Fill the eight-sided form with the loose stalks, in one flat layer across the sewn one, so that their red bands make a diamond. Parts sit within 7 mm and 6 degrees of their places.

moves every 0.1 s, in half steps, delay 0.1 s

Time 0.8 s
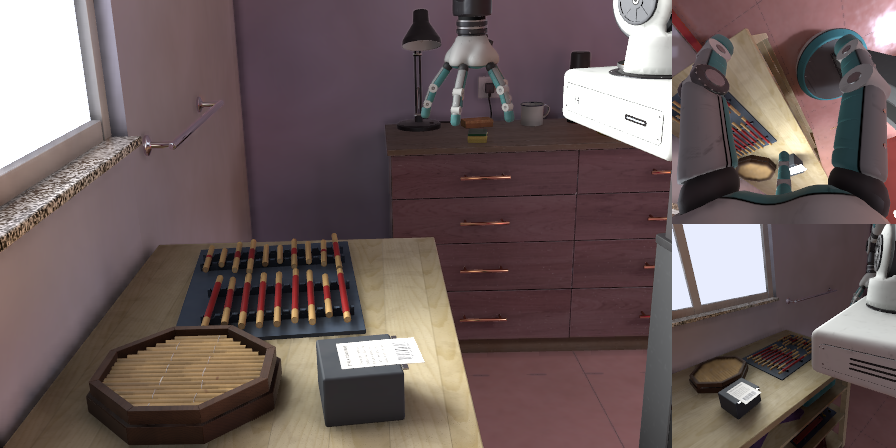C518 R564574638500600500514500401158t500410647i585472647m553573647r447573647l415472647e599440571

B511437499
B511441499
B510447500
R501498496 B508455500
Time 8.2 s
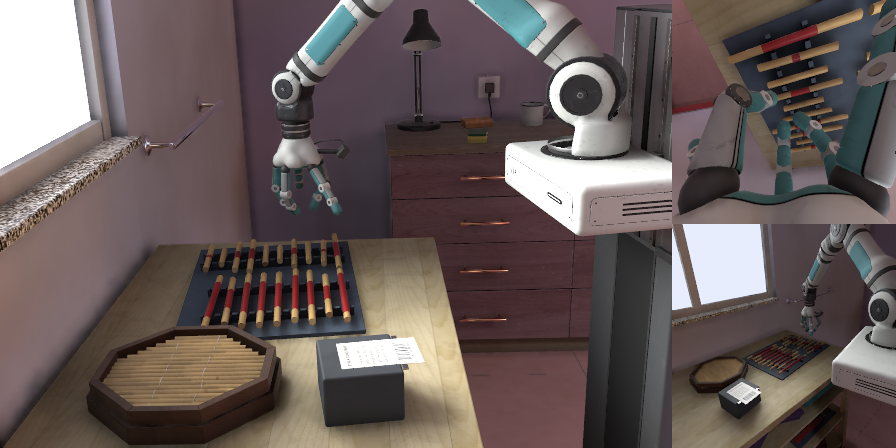C518 R475622640501600500406501465026t500475647i613463629m511515647r489515647l387463629e547495605

R446520472502534501500t500508496i497501503m495493496r505493496l503501503
R460526480502534501500t500502500i500500501m499499500r501499500l500500501
R477526487499530502500t500502500m499500500r501500500
R491514495499518502500t500508496i498501501m496495496r504495496l502501501
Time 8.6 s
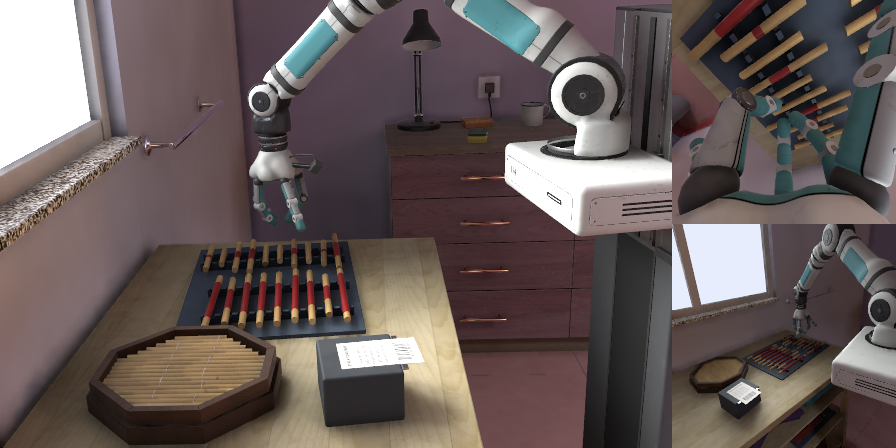C518 R464627635501600500401501489015t500482645i612463630m509512645r491512645l388463630e540502604

Rt500518489i495502504m490486490r510486490l505502504
R502498501t500501501i501500499m502502501r498502501l499500499
Rt500498502i503499497m500500501r500500501l497499497
Rt500496503i499500500m499502501r501502501l501500500
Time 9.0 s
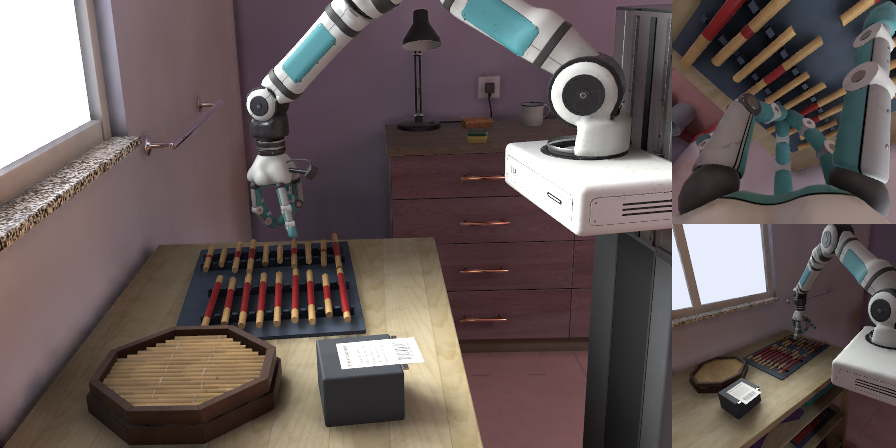C518 R463628635500600500400500494004t500490642i607465634m507507643r493507643l393465634e538504604

Rt500495502i505498495m502504502r498504502l495498495
R504496499t500496503i502499498m503505503r497505503l498499498
Ri505498496l495498496
hold
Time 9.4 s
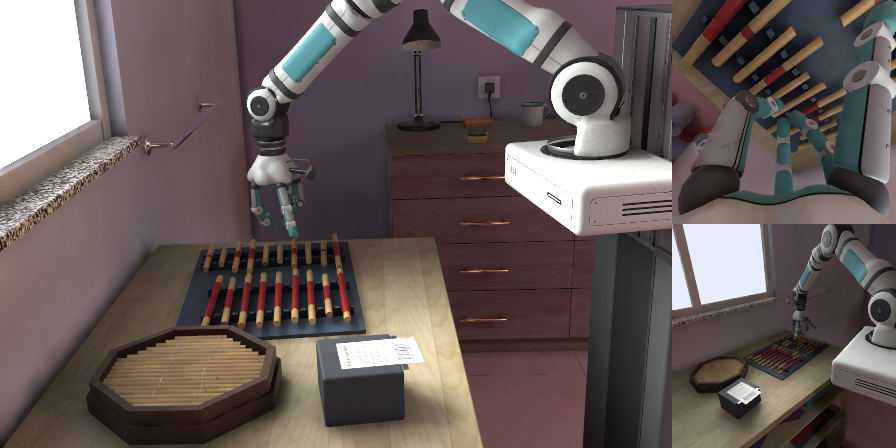C518 R464628635500600500400500494013t500484645i607465635m509511645r491511645l393465635e539504604

Ri504499497l496499497
Ri504499496l496499496
hold
R502506499i503499497l497499497
R502520499
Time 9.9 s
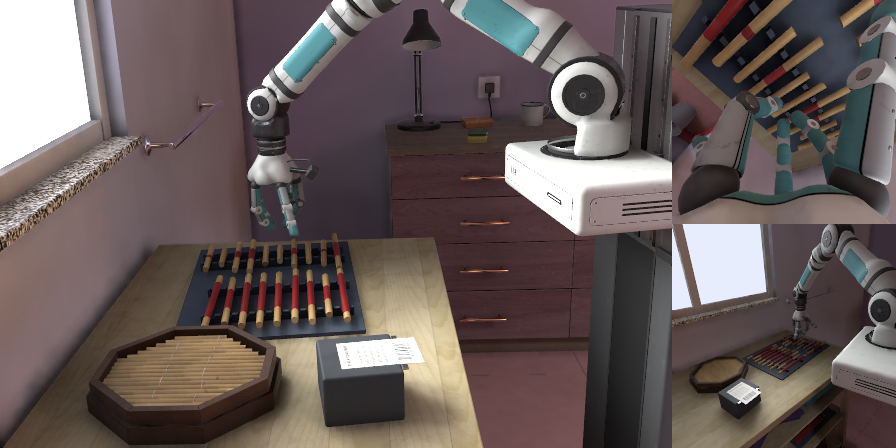C518 R464628635500600500400500494018t500483647i610464632m510513647r490513647l390464632e539503604

R501534498
R501546496i504499496l496499496
R501546496
R502538499499498502500
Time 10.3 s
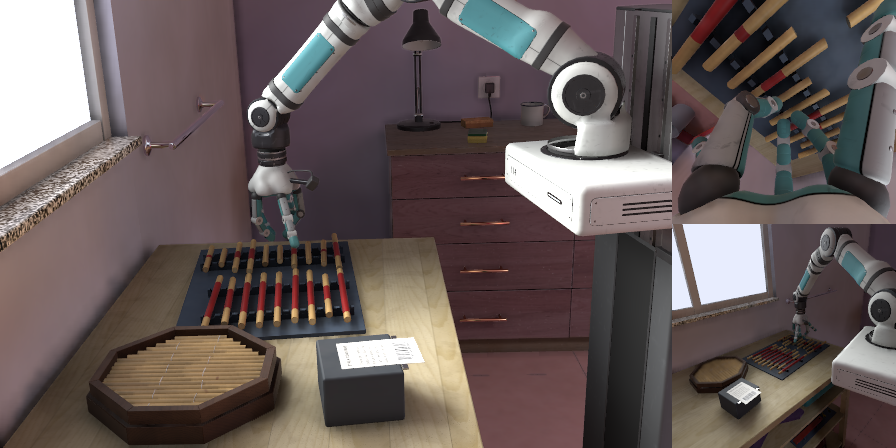C518 R464635634500600500400500494018t500483647i611464631m510513647r490513647l390464631e536507605

R502528501
R502522499500500500500
R501516498
R502510501
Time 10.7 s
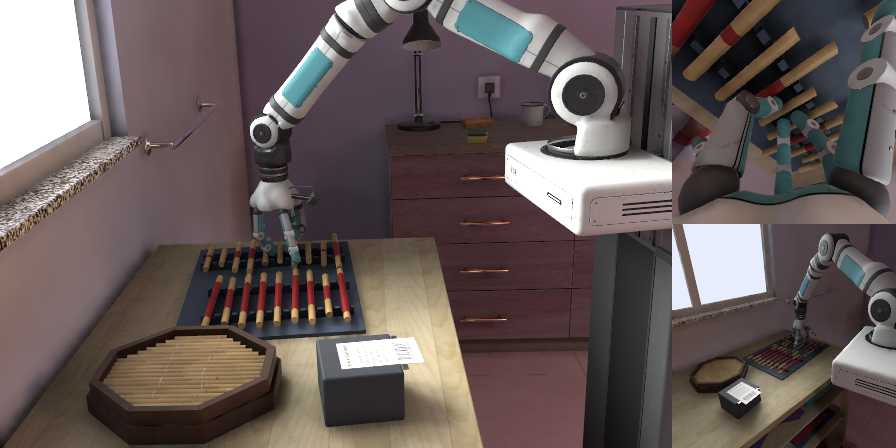C518 R464642634500600500400500493018t500483647i611464631m510513647r490513647l389464631e534511606

R502506501
hold
Rr500501500
Rt500502500i502499498m498499500r502499500l498499498
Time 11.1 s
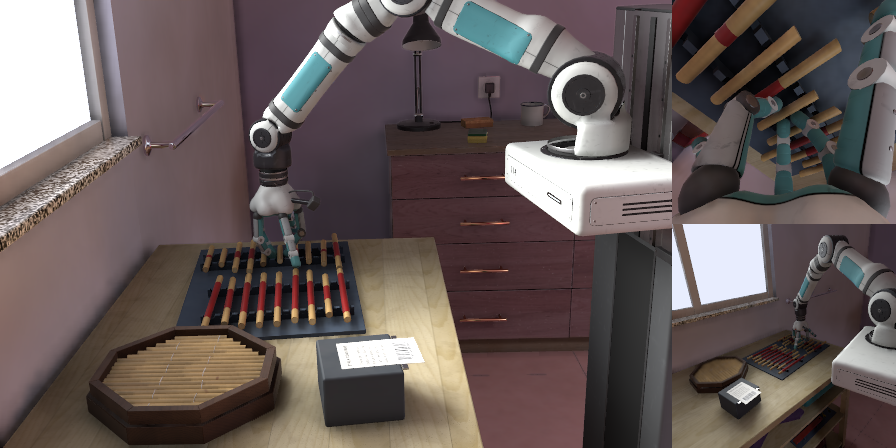C518 R464644634500600500400500493017t500483647i611464631m510513647r490513647l389464631e533512606

Rt500504500m498498500
Rt500504498i501499499m498498498r502498498l499499499
Rt500505498i498501502m497496498r503496498l502501502
R502496499i495502504m497496498l505502504
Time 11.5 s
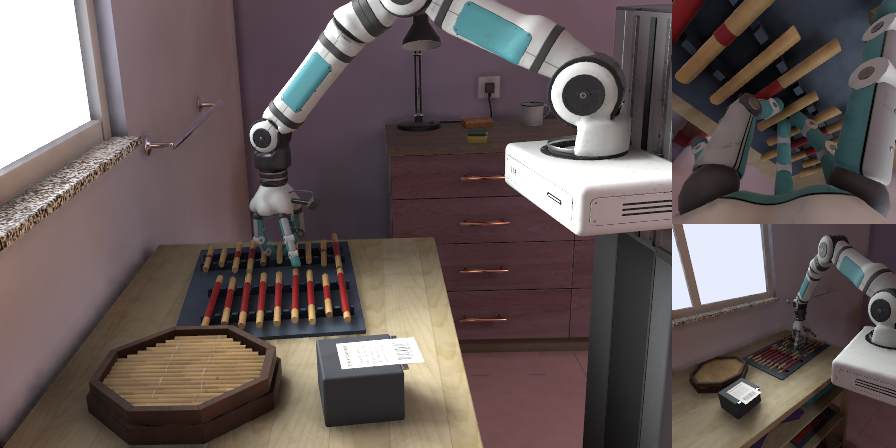C518 R464644634500600500400500493013t500486647i611464631m509512647r491512646l389464631e533512606

R502490499t500504498i494502505l506502505
R502482501
R502470501i494502504m499497499l506502504
R502462499i494502504l505502504
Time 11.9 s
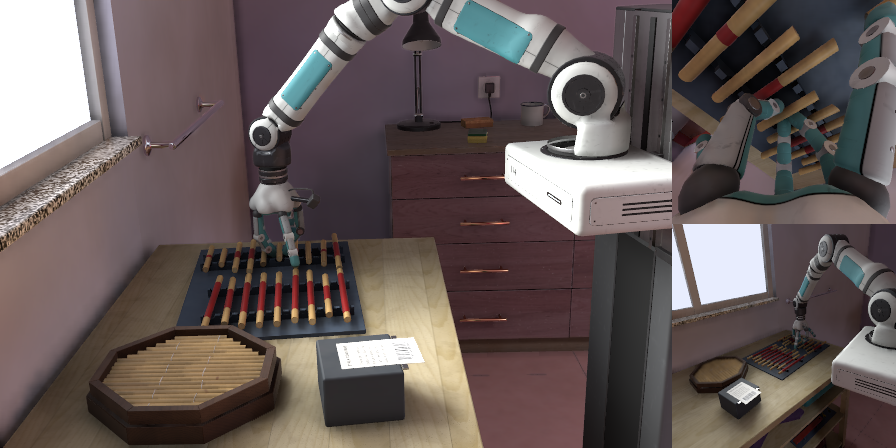C518 R463643634500600500400500493011t500486646i606466635m507511646r492511646l394466635e534511606

R502472499l505502504
Ri494502504m499497498l505501503
Rl502500501
hold
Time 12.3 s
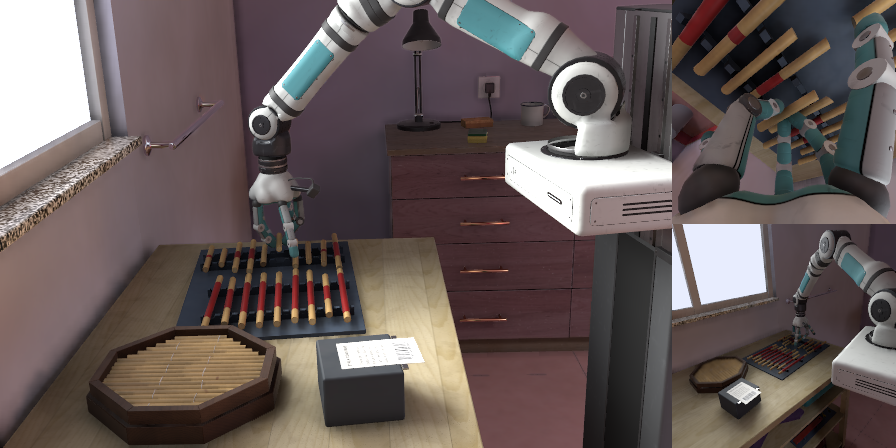C518 R464638634500600500400500493011t500486646i600468639m508511646r492511646l400468640e535508605

R501492498499494502500r501497499l502501501
R500474492501472504500
R495458480502448507500
R484456448502438507500
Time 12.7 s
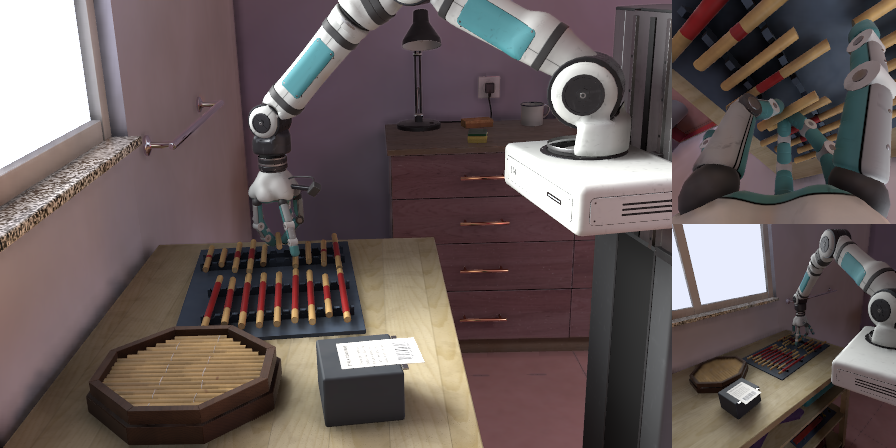C518 R463636633499600500401499485011t500486646i596469642m508511646r492511646l403468641e536507604

R472464417504438507500
R466478401504438507500
R463488396504438507500
R463496396506438508500
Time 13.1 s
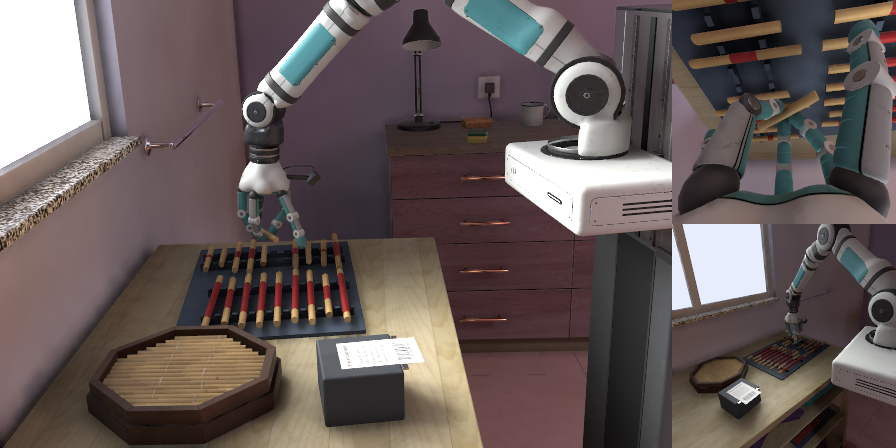C518 R459629621494600501415495447011t500486646i596469642m508511646r492511646l403469641e538501596

R463498396508438509500
R465498396509438507500i499500500m500497499r500496498l501500501
R463498396509438507500
R463498396509438507500
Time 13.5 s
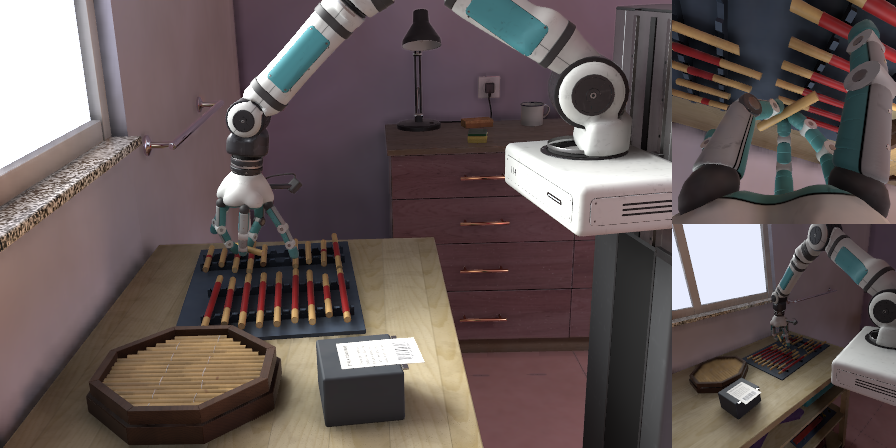C518 R449628596487599502454496412011t500486646i596469642m508511646r492511646l403469641e536501585

R463498396509438507500
R463500396510438507500l499500499
R463498398512438510500
R463498398512438508500
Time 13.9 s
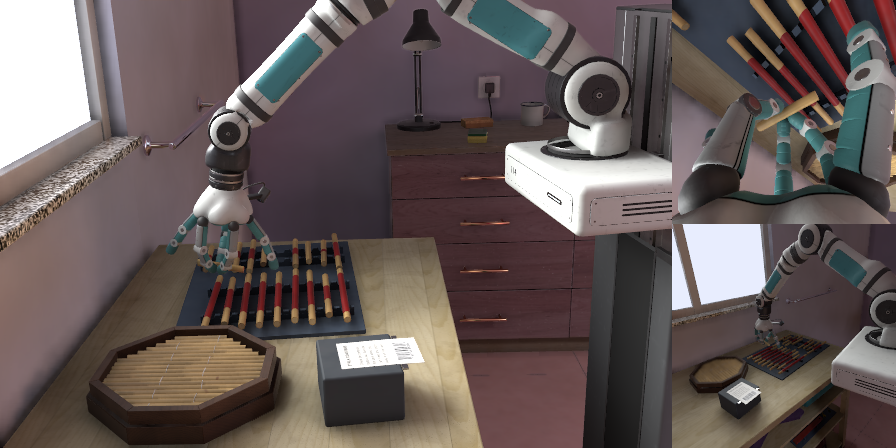C518 R441628573482598502498502400011t500486646i595469642m508511646r492510646l404469642e533504575

R463498396513440506500l501500500
R463498396515440506500
R463498398514440508500
R465498398514440508500
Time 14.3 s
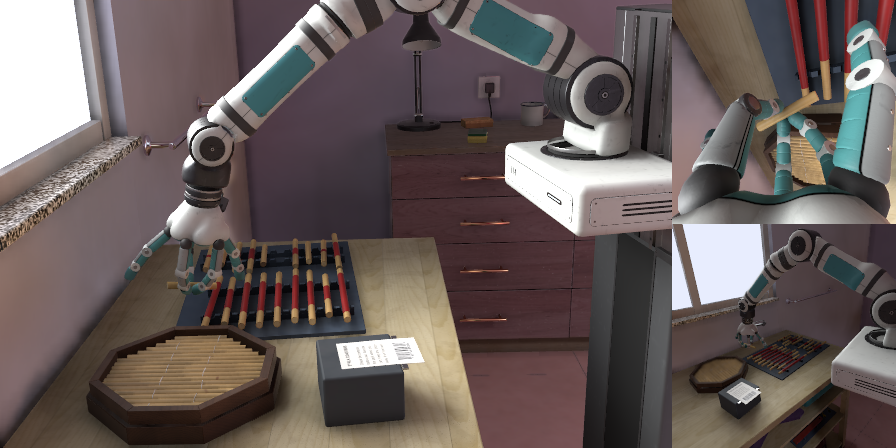C518 R432628551476597503542513410011t500486646i595469642m508511646r492510646l404469642e530510564

R465498398517440507500
R463498398519440507500
R463500398519440507500
R463504398519442507500
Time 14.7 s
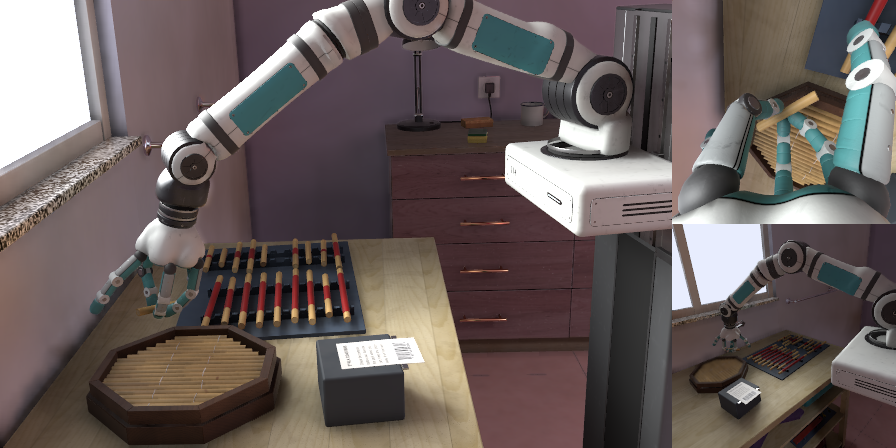C518 R424628531471596503573524436011t500486646i595469642m508511646r492510646l405469642e528519553

R463510404521442506500
R467520420521442506500
R473528440519450507500
R484528468509470505500
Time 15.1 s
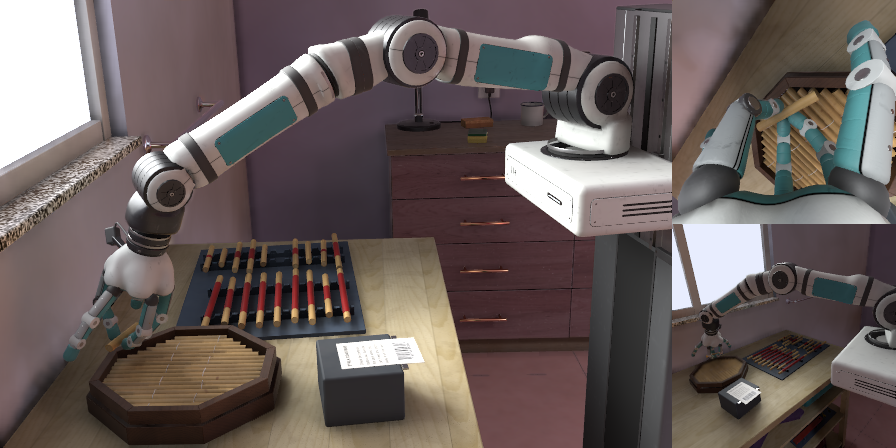C518 R415631508465594504592535483011t500486646i595469642m508511646r492510646l405469642e525536543

R493522490
R498510501
hold
hold
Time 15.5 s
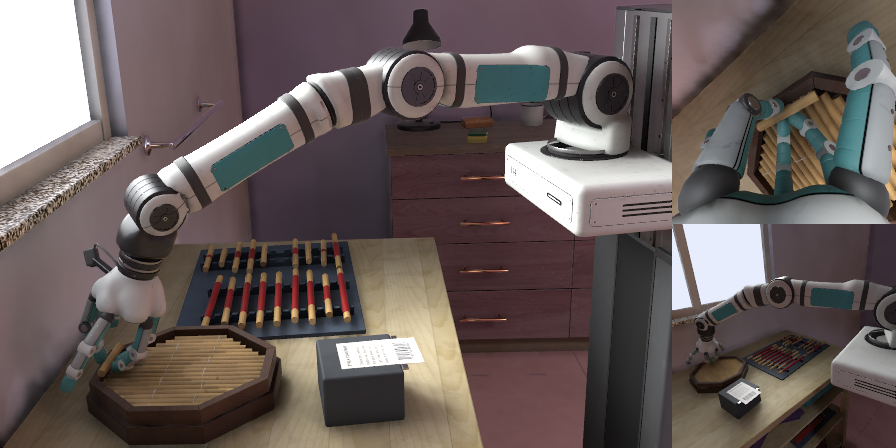C518 R412636503463593503593537497011t500486646i595469642m508511646r492510646l405469642e524545541

hold
Rm501496499
hold
R503496505
hold
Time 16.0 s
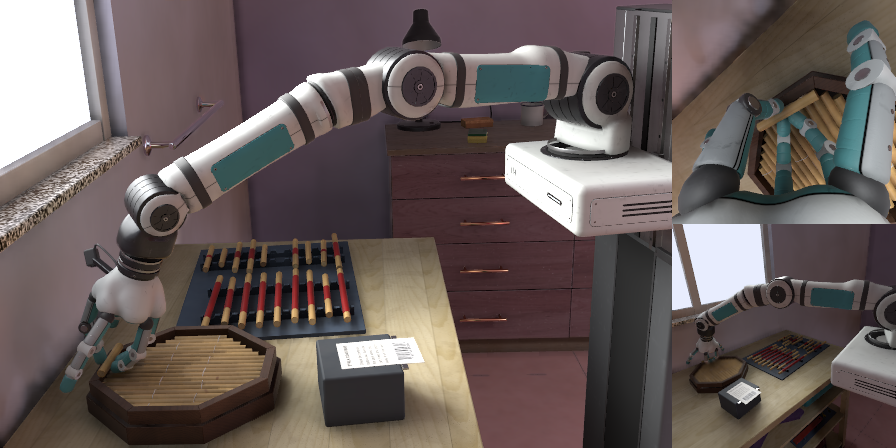C518 R412636503463593503593537496011t500486646i595469642m508510646r492510646l405469642e524545541

hold
R501498502
hold
Rt500503498m500498499r500498499
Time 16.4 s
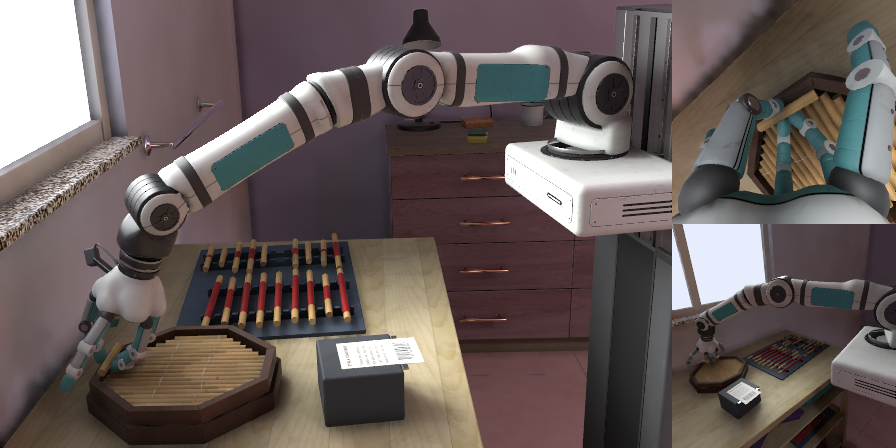C518 R412636503463593503593537496011t500486646i595469642m508510646r492510646l405469642e524545541

R503500503t500501500m500499500r500499500
R505502504t500499500m500501500r500501500
R503502503m501501500r499501500
Rm501501500
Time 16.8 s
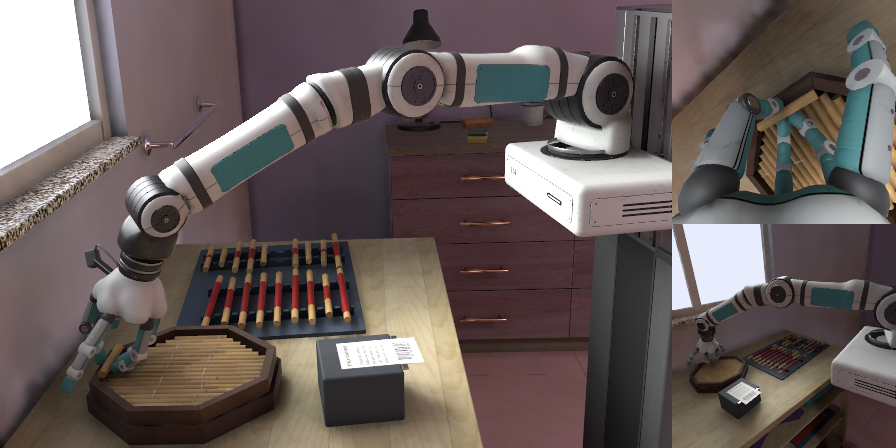C518 R412637504463593503593537496012t500484647i595469642m508511646r492511646l405469642e524545541

R499498502t500499500r499501500
R499496502t500497500m502503500r498503500
R501496502
R503490503i505498497m502503500r498503500l495498497
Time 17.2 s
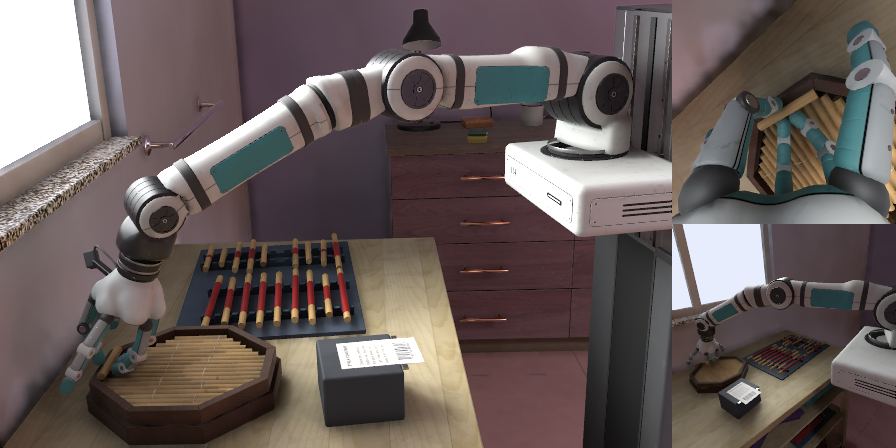C518 R412637504463593503593537496016t500483647i595469642m510512646r491512646l405469642e524546541

R505482504i510497494l490497494
R508474509500504500500i517495488m500501500r499501501l483495488
R516468530492522498500t500504498i512496491m498498499r501498499l488496491
R526464553484540498500t500502500i508497493m499500500r500500501l491497493
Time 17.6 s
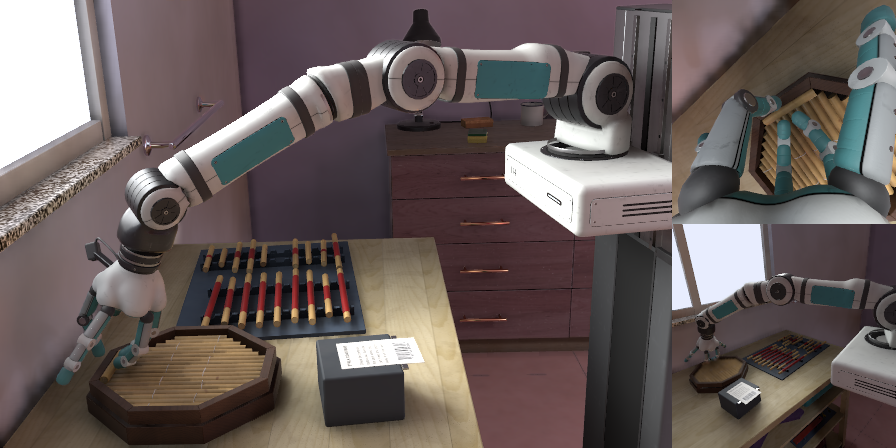C518 R413633505463593504593537493021t500481646i607465634m511514646r489515646l393465634e524543541

R538468578480550496500t500501500i503499497r501500500l497499497
R548480593479554494500t500503499i499500501m498498499r502498499l501500501
R550490600479556492500t500500501i501500499m500500501r500500501l499500499
R550496600481556493500t500502499i500501500m499499499r501498499l499500499
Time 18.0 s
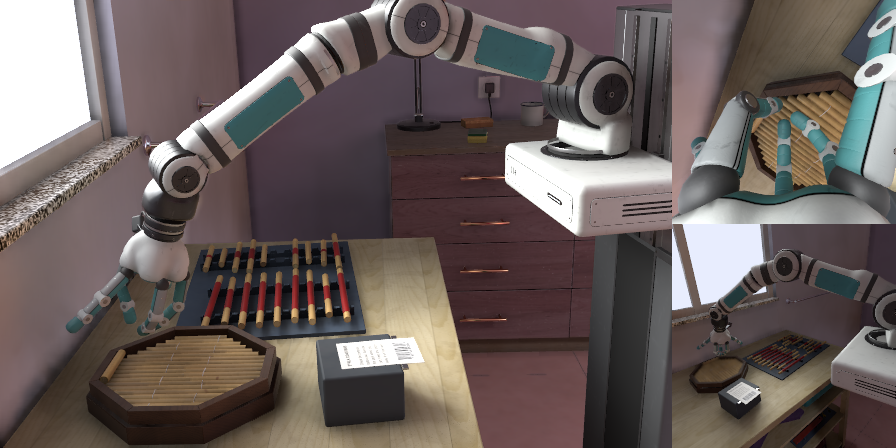C518 R421628521467594503584531455016t500484646i612463630m509513646r490514646l390464632e527524549

R550498600483556493500t500498501i501500499m501501501r499501501l497499497
R550496600483556493500i503499497
R548496599483556493500i502499498
R548498599483556493500i504499496l497499497
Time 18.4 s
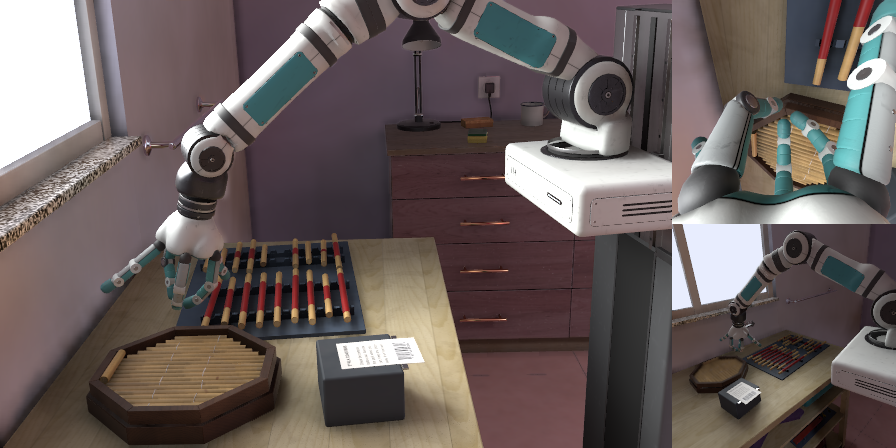C518 R432628542473596503558519421017t500483646i611464631m510514646r490514646l389464631e531511559

R548498599485556494500i503499497
R550498600487556494500
R550498600488558492500
R550498600488558492500
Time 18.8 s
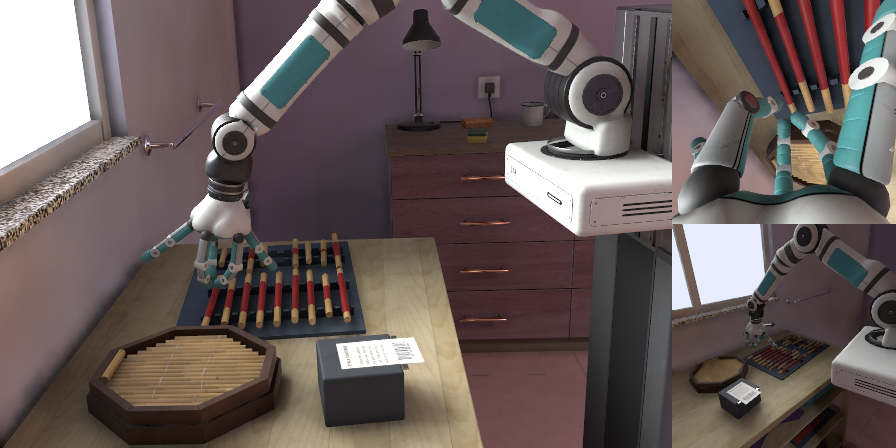C518 R443628563478597502521507402018t500483646i611464631m510514647r490514647l389464631e534503569

R548498599488556492500
R548498599490556493500
R550498600490558493500
R551498598491558493500
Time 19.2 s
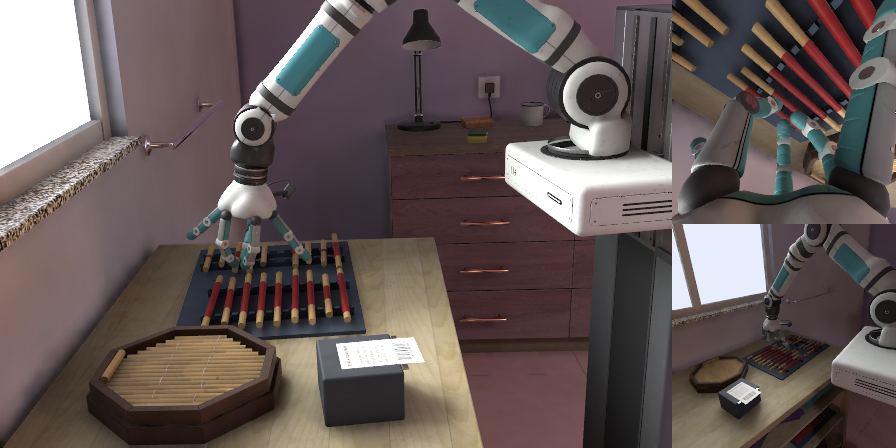C518 R453628584484599502478498402018t500483646i612464630m510514647r490514647l389464630e538498579

R549498597491558493500
R549498597493558494500
R550498600494558492500
R548498599494558492500
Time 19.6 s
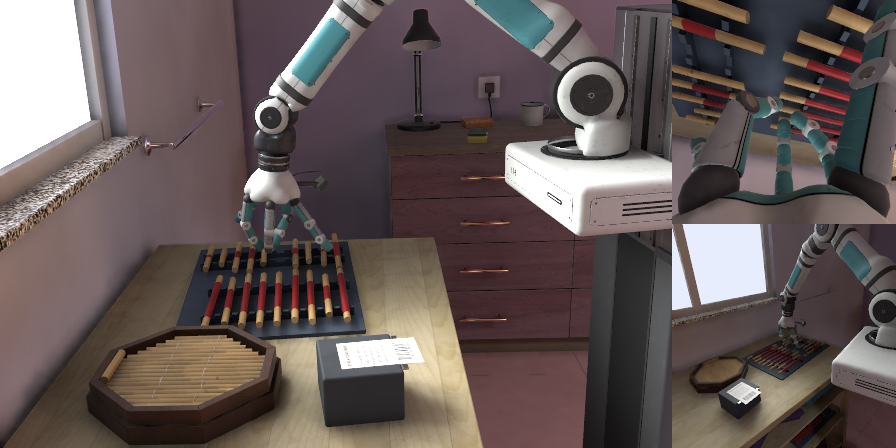C518 R464628605489599501439494421018t500483646i612464630m510514647r490514647l389464630e542495589

R549502597494558492500
R550508595496558493500
R545520588498558493500
R539532576498558493500
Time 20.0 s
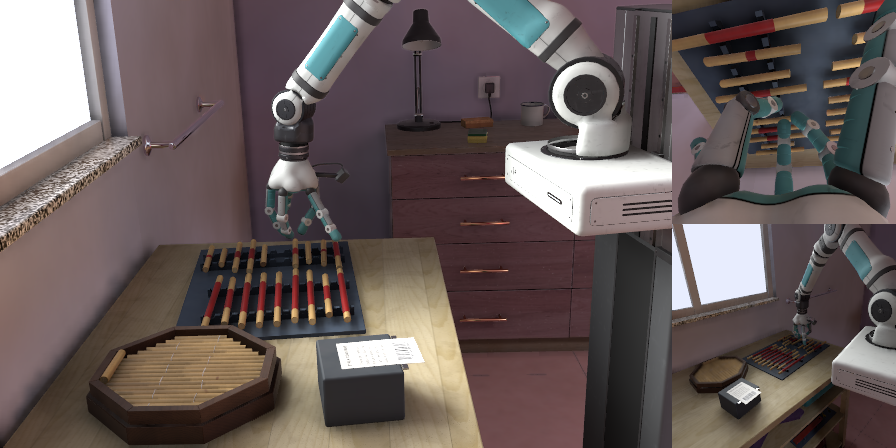C518 R473629624494600500414495450018t500483646i612464630m510514647r490514647l389464630e545494599

R524538546498558493500
R511536520500552494500
R503522505501530496500
R500506500501510498500
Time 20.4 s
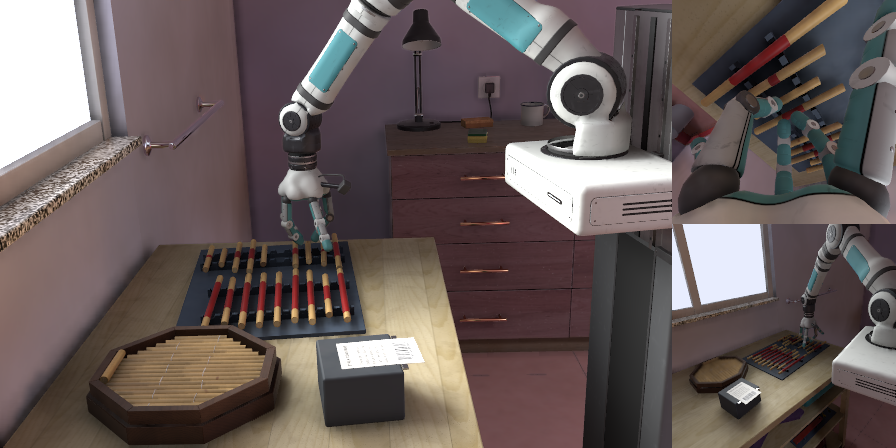C518 R479637635500600500400500492018t500483646i612464630m510514647r490514647l389464630e543500605

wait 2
R502498499
hold
R503498497
hold
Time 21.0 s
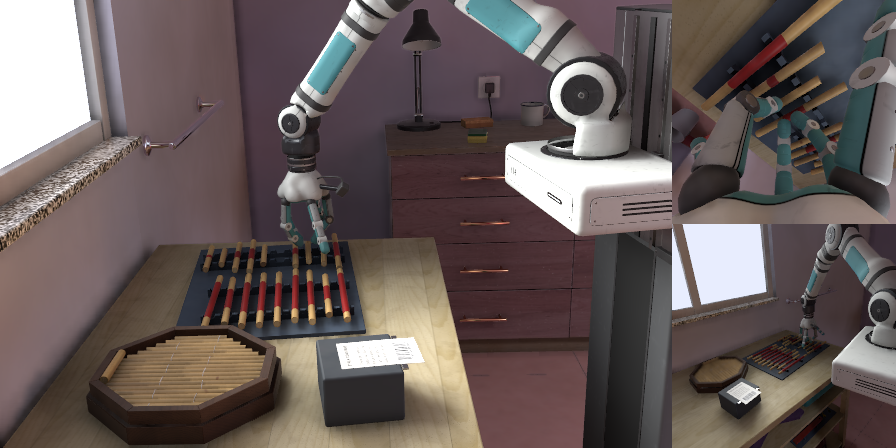C518 R478638635500600500400500494018t500483646i612464630m510514647r490514647l389464630e542501606

hold
R501500498
R501512496
R503524497
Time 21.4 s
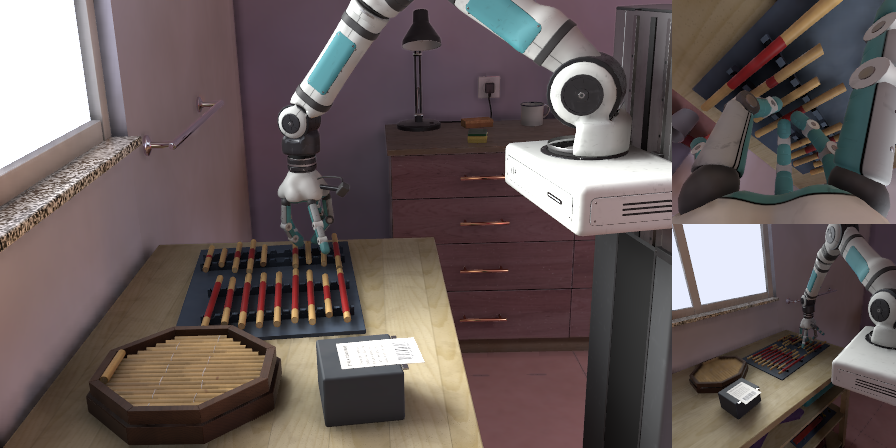C518 R478638634500600500400500494018t500483646i612464630m510514647r490514647l389464630e542500605

R502526499
R502520501
R502512501
R502506501
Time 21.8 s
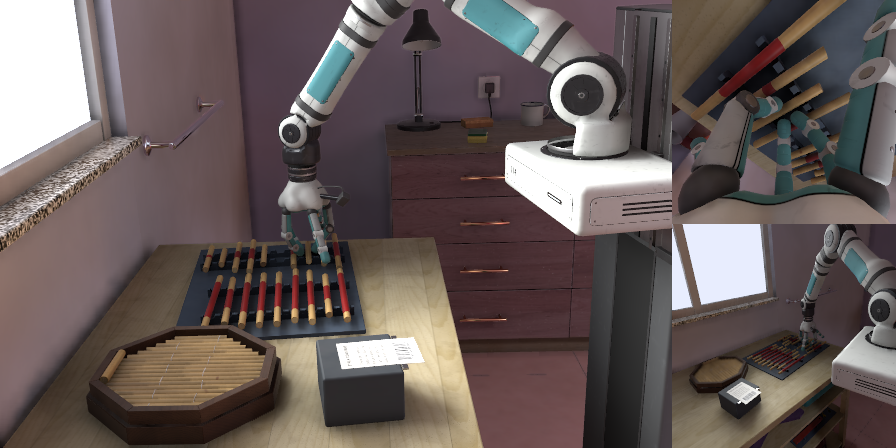C518 R479643634500600500400500494018t500483646i612464630m510514647r490514647l389464630e540503606

R502502499
hold
hold
Rt500501500i501499499m499499500r501499500l499500499
